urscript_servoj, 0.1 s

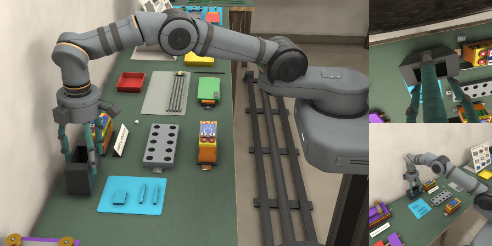R joints 6 -22 63 43 -26 88 -41, 703 131 75, 1 1 -100, 53 -85 0, 81. Torso joints 722. Base. Camera 388 1011 762, 6 -84 -54, -100 -7 0
servoj([0.1007, -0.3919, 1.0934, 0.7496, -0.4458, 1.5346, -0.7208])
rq_move(94)
set_torso([0.722])
set_base([0.000, 0.000, 0.0000])

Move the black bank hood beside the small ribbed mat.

servoj([0.2200, -0.5691, 0.9682, 0.9485, -0.4105, 1.4418, -0.6189])
rq_move(118)
set_base([0.000, 0.000, -0.0004])
